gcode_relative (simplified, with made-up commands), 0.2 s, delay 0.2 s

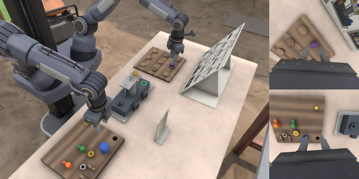R 545 -259 117, 0 0 -100, -11 99 0, 40. L 580 320 71, 0 0 -100, 71 -70 0, 37. Base. Camera 890 -570 806, -36 57 -73, 84 54 1

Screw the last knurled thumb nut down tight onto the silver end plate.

T1 G91 G1 X3.9 Y-30.1 Z-9.0 A0.2 B0.1 C15.5 S39.6
T2 G91 G1 X0.0 Y-0.3 Z0.1
